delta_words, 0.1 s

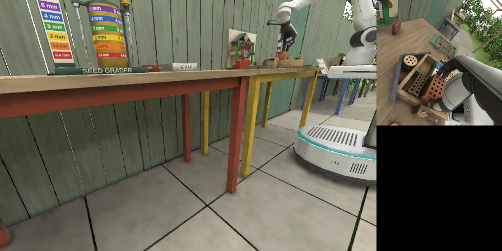R 789 -127 1446, -2 100 0, 78 1 63, 82, tips 22 15 177, 34 118 178, 9 118 178, -15 61 79, -31 60 72. Base. Camera 807, -1 33 94, 100 2 0

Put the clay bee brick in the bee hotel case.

R left 1 down 4 close 15t501532496i499484499m500484497r500501500l501500500 B500500500
